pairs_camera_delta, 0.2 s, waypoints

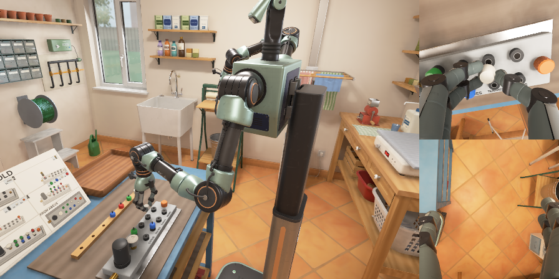R 54 -277 1427, -31 69 65, 16 -64 76, 126, tips 0 -75 146, 12 74 147, -12 74 147. L -255 268 976, -3 92 39, 53 -32 79, 13, tips 0 15 145, 12 -16 147, -12 -15 147. Base. Camera 745, 3 -92 -39

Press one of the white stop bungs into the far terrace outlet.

R: position x=+0 y=+0 z=+0 | L: position x=+1 y=+12 z=+6 rotation rx=-0.7 ry=-0.1 rz=+0.8 grip=-13 thumb thumb_x=+0 thumb_y=-33 thumb_z=-21 index index_x=+0 index_y=+28 index_z=-15 middle middle_x=+0 middle_y=+28 middle_z=-15 | base forward=+0 left=+0 turn_left=+0.0
